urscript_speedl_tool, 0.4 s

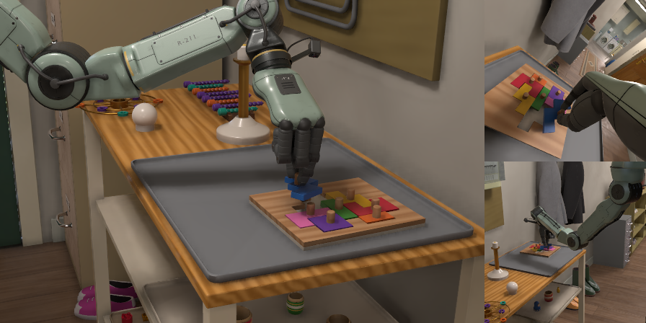R 94 399 1052, 0 100 0, 36 0 -93, 1, tips 19 40 149, 22 69 150, 8 53 86, -13 49 76. Camera 478, 0 34 94, 100 -1 0

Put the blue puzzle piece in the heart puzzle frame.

speedl(in_tool([0.058, -0.032, 0.003, -0.01, 0.00, 0.87]), a=5)
rq_move(255)
set_thumb([0.000, 0.000, 0.000])
set_index([0.000, 0.000, 0.000])
set_middle([0.000, 0.000, 0.000])
set_ring([0.000, 0.000, 0.000])
